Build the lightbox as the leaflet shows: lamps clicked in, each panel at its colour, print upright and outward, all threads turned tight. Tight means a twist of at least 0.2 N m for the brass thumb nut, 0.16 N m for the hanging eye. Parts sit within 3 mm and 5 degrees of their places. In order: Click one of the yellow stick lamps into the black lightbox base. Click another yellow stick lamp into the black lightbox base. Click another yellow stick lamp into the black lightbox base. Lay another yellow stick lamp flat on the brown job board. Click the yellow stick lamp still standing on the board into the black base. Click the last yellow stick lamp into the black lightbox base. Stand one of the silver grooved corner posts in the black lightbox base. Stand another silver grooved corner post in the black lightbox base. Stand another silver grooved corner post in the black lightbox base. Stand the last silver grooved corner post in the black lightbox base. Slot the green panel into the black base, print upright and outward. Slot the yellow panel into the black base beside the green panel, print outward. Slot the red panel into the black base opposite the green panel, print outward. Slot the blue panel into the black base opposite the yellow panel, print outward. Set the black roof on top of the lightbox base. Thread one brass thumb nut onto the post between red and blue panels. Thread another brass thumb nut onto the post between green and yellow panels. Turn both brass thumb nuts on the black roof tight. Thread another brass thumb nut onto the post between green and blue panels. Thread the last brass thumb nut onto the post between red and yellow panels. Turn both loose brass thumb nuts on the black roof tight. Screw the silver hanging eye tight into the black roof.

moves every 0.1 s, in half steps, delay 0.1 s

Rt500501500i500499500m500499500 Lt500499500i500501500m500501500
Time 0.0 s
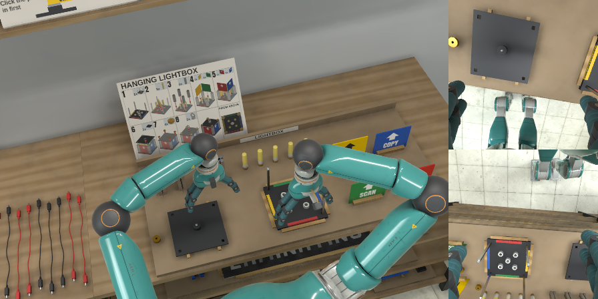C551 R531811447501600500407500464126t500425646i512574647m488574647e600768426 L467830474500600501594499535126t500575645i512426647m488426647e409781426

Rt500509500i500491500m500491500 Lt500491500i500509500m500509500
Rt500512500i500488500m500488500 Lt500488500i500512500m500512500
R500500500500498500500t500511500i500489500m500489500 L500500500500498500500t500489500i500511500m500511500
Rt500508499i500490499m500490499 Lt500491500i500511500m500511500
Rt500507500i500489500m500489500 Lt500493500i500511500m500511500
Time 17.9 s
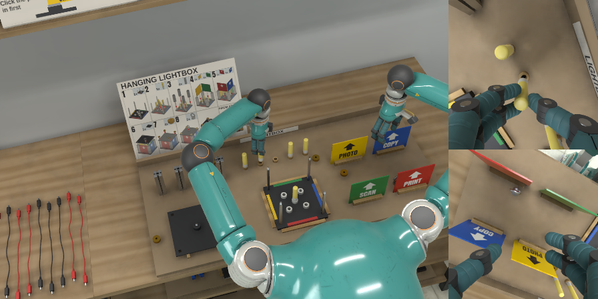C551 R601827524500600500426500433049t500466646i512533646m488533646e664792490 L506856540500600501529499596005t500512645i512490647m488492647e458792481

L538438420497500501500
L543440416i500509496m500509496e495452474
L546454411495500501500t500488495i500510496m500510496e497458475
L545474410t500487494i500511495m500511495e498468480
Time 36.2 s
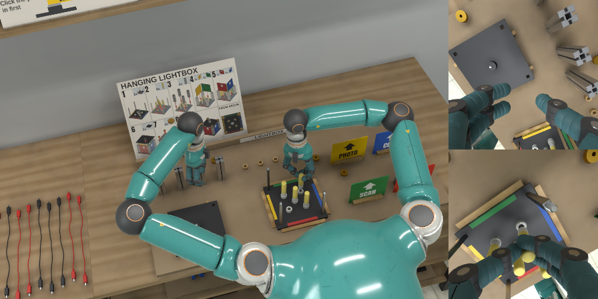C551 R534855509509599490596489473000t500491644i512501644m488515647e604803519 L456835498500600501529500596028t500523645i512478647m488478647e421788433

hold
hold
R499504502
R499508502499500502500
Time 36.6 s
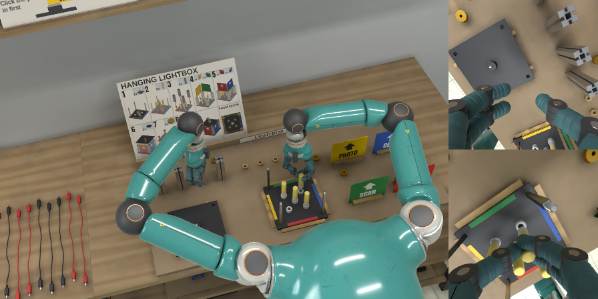C551 R534856509509599490596489473000t500491644i512501644m488515647e604803519 L456835498500600501529499596028t500523645i512478647m488478647e421788433

R500514500
R500518500
R500520500
R500518500m500488495
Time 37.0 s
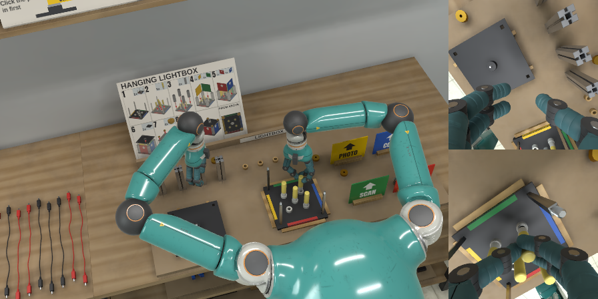C551 R534859509508599490596489473000t500491644i512501644m488515647e604805519 L456835498500600501529500596028t500523645i512478647m488478647e421788433

R500518500
R500516500
R500518500
R500524500t500508497i500497499m500486495
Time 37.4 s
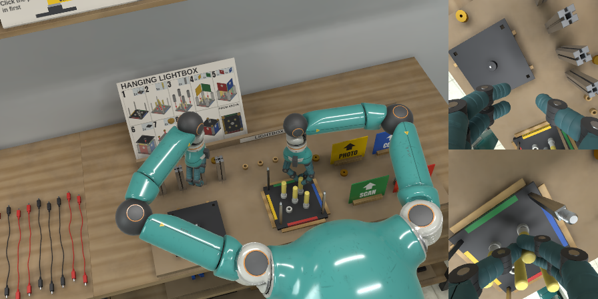C551 R534861509508599490596490473000t500491644i512501644m488515646e604807519 L456834498500600501529499596028t500523645i512478647m488478647e421788433

Rt500510496i500496498m500485494 L499500502
Ri500496498
R503508499m500486495
hold
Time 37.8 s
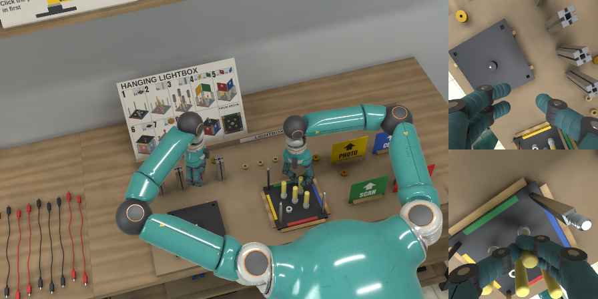C551 R534863509508599490596490473000t500491644i512500643m488514645e604808520 L456834498500600501529499596028t500523645i512478647m488478647e421788433

R502506501
R502504501
R500500500
R500496500
R500494500
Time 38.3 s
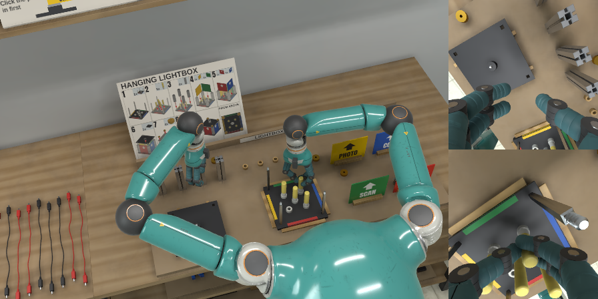C551 R534863509508599489596489473000t500491644i512500643m488514646e604807519 L456834498500600501529500596028t500523645i512478647m488478647e421788433

hold
hold
hold
R500498500
R500496500
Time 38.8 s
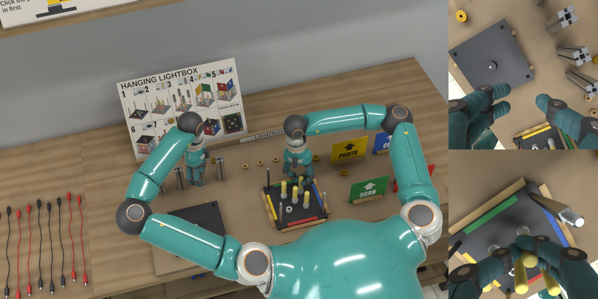C551 R534862509508599489596489473000t500491644i512500643m488514646e604807519 L456834498500600501529499596028t500523645i512478647m488478647e421788433

R500496500
hold
hold
R502502501
R502506501
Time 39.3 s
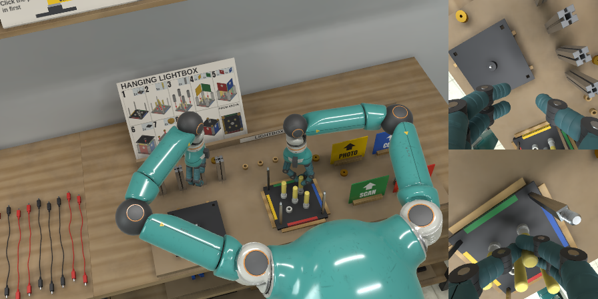C551 R534862509508599489596489473000t500491644i512500643m488514646e604807519 L456834498500600501529499596028t500523645i512478647m488478647e421788433

R500506500
hold
hold
hold
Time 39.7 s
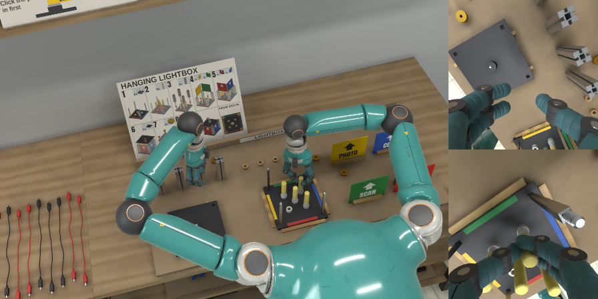C551 R534862509508599490596489473000t500491644i512500643m488514646e604807519 L456834498500600501529499596028t500523645i512478647m488478647e421788433

Rt500505498i500498499m500493498
Rt500501500i500499500m500499500
Rt500498500i500502500m500501500
R500496500t500497500i500503500m500502500
R499476502t500496500i500505500m500503500
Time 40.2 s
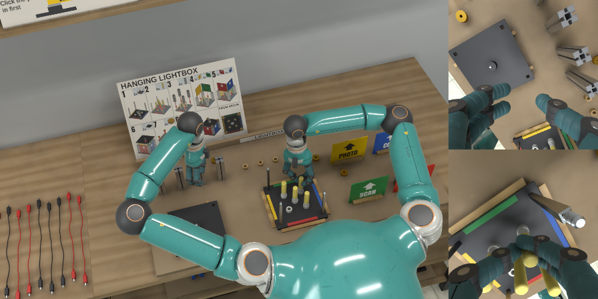C551 R534862509508599489596489473001t500490645i512500644m488516646e604807519 L456834498500600501529499596028t500523645i512478647m488478647e421788433

R500452504500502500500t500491500i500516501m500508499
R500428516501506498500t500486501i500524503m500515500
R497416533503514499500t500487501i500529503m500516499
R493428559506522501500i500526502m500512499e493456489
